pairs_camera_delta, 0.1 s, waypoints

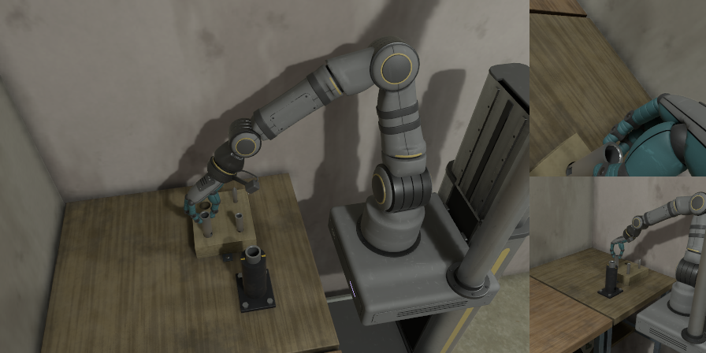R -134 88 1023, 1 70 71, -94 24 -22, 16, tips 13 24 105, 19 53 106, 3 52 105. Camera 1724, -1 -70 -71

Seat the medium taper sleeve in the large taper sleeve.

position x=+1 y=-31 z=-35 rotation rx=-0.2 ry=-5.3 rz=-5.6 grip=-15 thumb thumb_x=+1 thumb_y=+11 thumb_z=-2 index index_x=-1 index_y=-7 index_z=-3 middle middle_x=+0 middle_y=-4 middle_z=-2
